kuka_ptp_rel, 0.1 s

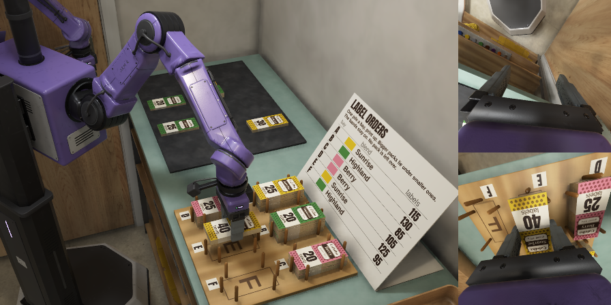R joints 163 28 -95 105 41 -60 -60, 50 -671 946, 0 0 -100, 57 82 0, 57. L joints 168 16 31 141 -19 -48 51, 310 130 935, 0 0 -100, 26 97 0, 94. Torso joints 692. Base. Camera -640 -1158 1831, 64 46 -62, 58 -81 0

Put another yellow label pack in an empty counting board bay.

R: PTP_REL {A1 -1.40, A2 1.12, A3 0.42, A4 0.18, A5 1.82, A6 0.94, A7 -1.72}
R: GRIP(47.1)
L: PTP_REL {A1 0.15, A2 0.13, A3 0.06, A4 -0.04, A5 0.19, A6 -0.30, A7 0.02}
SET_torso({t1 -1.1})
